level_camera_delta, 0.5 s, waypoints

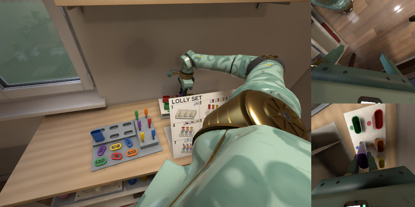R 157 460 571, 0 100 0, -12 0 99, 24. L -471 618 -275, 0 100 0, -58 0 -81, 110. Base. Head -54 43. Camera 1417, 0 68 73, 100 0 0

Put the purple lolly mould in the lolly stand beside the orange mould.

R501515500500500500476 L500500500 B500500500 E500500
